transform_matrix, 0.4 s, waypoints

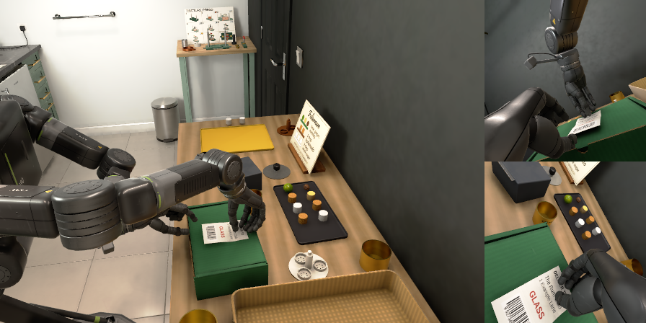R 592 -197 97, -21 -10 -97, 87 44 -23, 10, tips 15 34 124, 21 59 125, 4 60 125, -13 60 122, -27 62 110. L 462 -178 116, 79 -10 -60, -61 -12 -78, 13, tips 15 -27 125, 15 -67 125, 7 -43 74, -10 -40 66, -22 -39 59. Base. Camera 428 -911 731, 21 83 -51, 97 -26 -3
right matrix: -0.452 0.868 -0.207 0.592 0.892 0.439 -0.104 -0.197 0.001 -0.231 -0.973 0.097; gripper: 0.010; thumb: 0.015 0.034 0.124; index: 0.021 0.059 0.125; middle: 0.004 0.060 0.125; ring: -0.013 0.060 0.122; little: -0.027 0.062 0.110
left matrix: -0.002 -0.612 0.791 0.462 -0.988 -0.123 -0.097 -0.178 0.157 -0.781 -0.604 0.116; gripper: 0.013; thumb: 0.015 -0.027 0.125; index: 0.015 -0.067 0.125; middle: 0.007 -0.043 0.074; ring: -0.010 -0.040 0.066; little: -0.022 -0.039 0.059
base: 0.000 0.000 0.000

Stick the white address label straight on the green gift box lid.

right matrix: -0.450 0.866 -0.218 0.591 0.893 0.437 -0.110 -0.198 0.000 -0.244 -0.970 0.089; gripper: 0.020; index: 0.022 0.076 0.129; middle: 0.004 0.062 0.127
left matrix: -0.187 -0.663 0.724 0.422 -0.982 0.104 -0.158 -0.139 0.029 -0.741 -0.671 0.068; thumb: 0.015 -0.027 0.124
base: 0.000 -0.001 0.000
